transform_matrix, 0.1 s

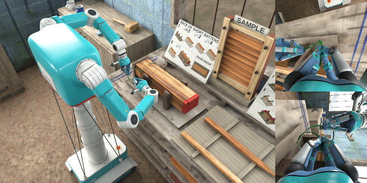R 393 -92 936, 13 99 -9, 73 -3 68, 0, tips 0 -4 125, 7 0 127, 0 5 127, -7 0 125. L 384 -10 948, 2 -27 -96, -54 81 -24, 0, tips 0 6 125, 5 0 127, 0 -6 128, -4 0 127. Base. Camera -325 -1128 2093, 40 58 -71, 78 -62 -6
right matrix: -0.671 0.729 0.133 0.393 0.159 -0.033 0.987 -0.092 0.724 0.683 -0.094 0.936; gripper: 0.000; thumb: 0.000 -0.004 0.125; index: 0.007 0.000 0.127; middle: 0.000 0.005 0.127; ring: -0.007 0.000 0.125
left matrix: -0.842 -0.538 0.023 0.384 -0.524 0.808 -0.269 -0.010 0.126 -0.238 -0.963 0.948; gripper: 0.000; thumb: 0.000 0.006 0.125; index: 0.005 0.000 0.127; middle: 0.000 -0.006 0.128; ring: -0.004 0.000 0.127
base: 0.000 0.000 0.000

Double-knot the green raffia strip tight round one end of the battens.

right thumb: 0.000 0.014 0.114; index: -0.020 0.000 0.109; middle: 0.000 -0.023 0.110; ring: 0.017 0.000 0.108
left matrix: -0.842 -0.538 0.023 0.386 -0.524 0.808 -0.268 -0.013 0.126 -0.238 -0.963 0.946; thumb: 0.000 -0.011 0.114; index: -0.024 0.000 0.110; middle: 0.000 0.025 0.110; ring: 0.025 0.000 0.109
